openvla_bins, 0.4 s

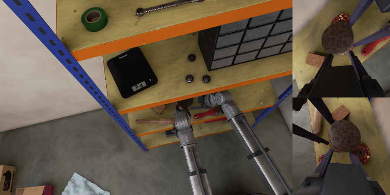R 266 28 1215, -40 11 91, 8 -99 15, 52. L 203 67 1208, 15 -22 96, 92 39 -5, 52. Camera 1242, -15 -40 -91

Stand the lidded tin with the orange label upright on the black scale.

124 130 127 126 123 124 156 132 125 127 130 134 131 156
